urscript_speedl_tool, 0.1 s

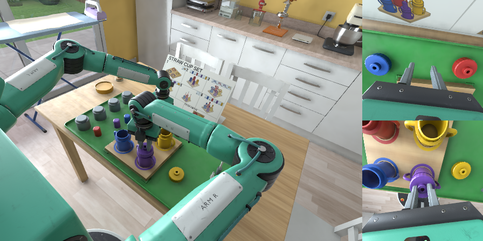R -81 594 487, 0 100 0, 96 0 -28, 22. L -35 666 765, 1 100 -1, 79 -1 -61, 40. Base. Camera 721, 7 67 74, 99 -10 0

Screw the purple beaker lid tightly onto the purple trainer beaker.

speedl(in_tool([-0.001, 0.000, 0.011, 0.00, 0.01, 2.08]), a=5) # right
rq_move(255) # right
speedl(in_tool([0.000, 0.000, 0.000, 0.00, 0.00, 0.00]), a=5) # left
rq_move(163) # left
set_base([0.000, 0.000, 0.00])
